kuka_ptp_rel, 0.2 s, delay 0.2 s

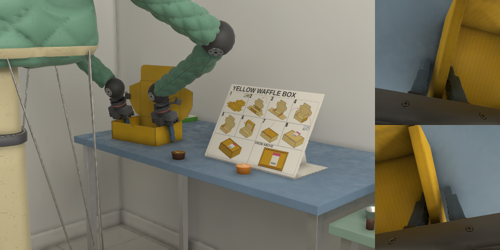R joints 64 -5 -116 80 47 -60 -99, 603 313 23, 28 12 -95, 41 -91 0, 26. L joints 35 77 -87 111 29 -47 -91, 496 539 25, 28 12 -95, 41 -91 0, 25. Torso joints 931. Base. Camera -364 -1690 509, 46 87 -19, 88 -47 -1

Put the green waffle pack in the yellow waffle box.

R: PTP_REL {A1 3.07, A2 1.77, A3 1.74, A4 7.03, A5 1.12, A6 -4.07, A7 2.12}
L: PTP_REL {A1 0.87, A2 3.64, A3 1.05, A4 5.68, A5 1.46, A6 -2.52, A7 -0.35}
